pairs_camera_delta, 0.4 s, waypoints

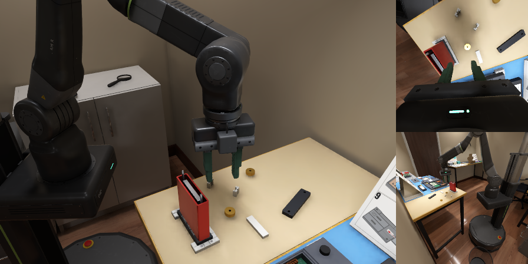R 49 83 577, 4 86 50, 99 -11 11, 44. Base. Camera 504, -4 -86 -51

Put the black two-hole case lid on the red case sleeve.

position x=+101 y=+19 z=+39 rotation rx=+1.0 ry=+25.5 rz=+14.8 grip=+3 | base forward=+0 left=+0 turn_left=+0.0
